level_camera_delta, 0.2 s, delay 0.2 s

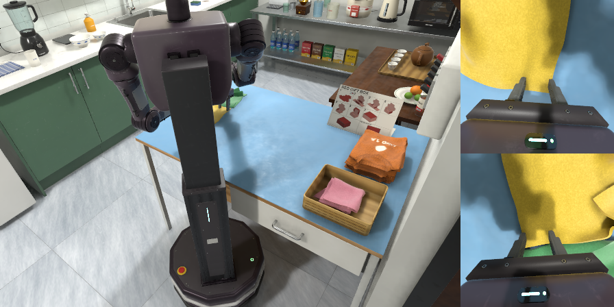R -94 921 1553, -6 99 -9, -83 0 56, 46. L -208 922 1364, 0 100 0, 86 0 -51, 46. Base. Camera 1739, -4 63 77, 100 6 0

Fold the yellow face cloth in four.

R500502499500500500501 L499502501500500500501 B500500500
